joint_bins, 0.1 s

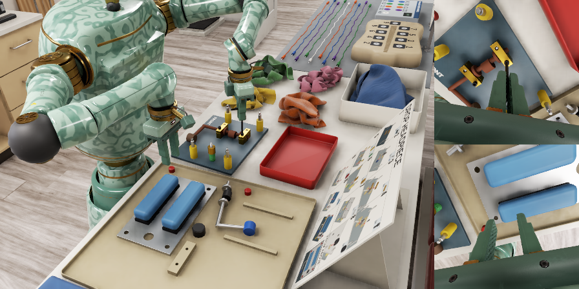R joints 108 58 -91 135 -121 109 45, 382 -215 131, 1 1 -100, -6 -100 -1, 30. L joints 115 22 -104 106 -109 94 -89, 459 59 113, -1 1 -100, 62 -79 -1, 4. Torso joints 241. Base. Camera 881 -894 737, -39 72 -57, 90 44 -6

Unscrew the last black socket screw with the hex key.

128 128 128 128 128 128 128 70 125 129 132 129 124 131 171 0 128 128 128 128
